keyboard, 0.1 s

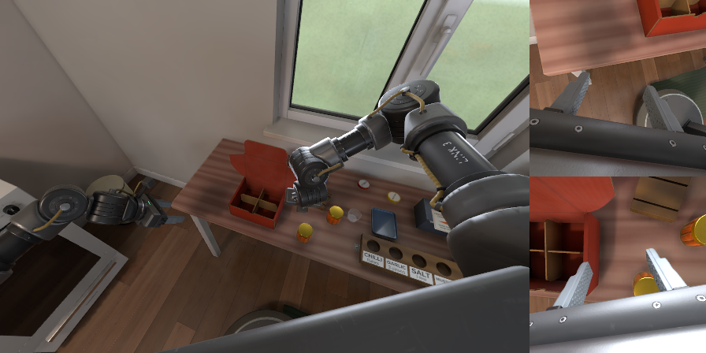R 124 619 399, 2 91 42, 99 2 -11, 74. L -313 607 352, 41 82 41, 72 0 -70, 74. Base. Camera 764, 0 77 64, 100 0 0

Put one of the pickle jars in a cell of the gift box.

R> d22 r1 s6 i1 q2
